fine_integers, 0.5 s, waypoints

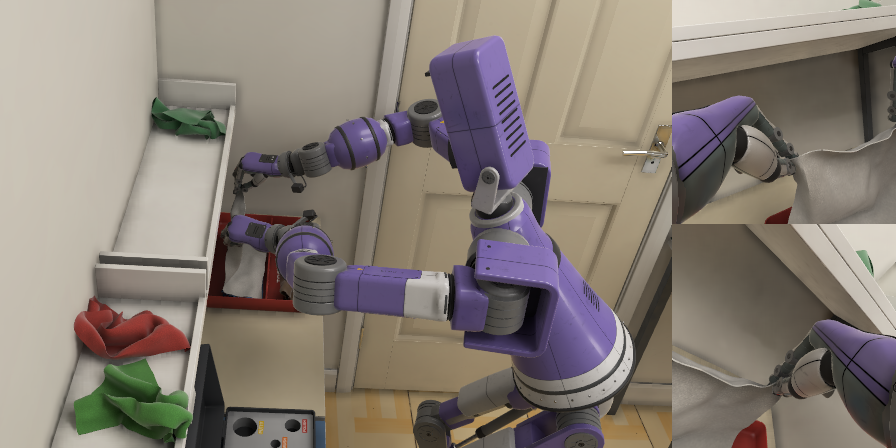R 687 -324 182, 46 -8 -88, 89 1 46, 0, tips 16 43 125, 25 51 126, 5 45 125, -10 43 55. L 645 -130 177, 47 -41 -78, -87 -11 -47, 0, tips 15 -39 125, 25 -47 125, 3 -45 125, -10 -43 56. Base. Camera 242 1267 1305, 10 -80 -59, -98 -19 9
68694,-32405,18185,19325,19049,3903,0,1620,4326,12519,2536,5116,12601,464,4501,12478,-985,4283,5550,64465,-13003,17678,-20722,20579,-10217,0,1484,-3903,12487,2461,-4729,12476,315,-4546,12478,-995,-4276,5553,0,0,0

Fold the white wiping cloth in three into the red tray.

67211,-32704,16821,19615,19360,3322,0,1671,6339,11720,2104,3961,12182,457,3817,12030,-982,4233,5584,63001,-13369,16227,-21181,20868,-9452,0,1704,-5867,11738,2100,-3953,12135,485,-3888,12093,-990,-4192,5615,6,-16,1
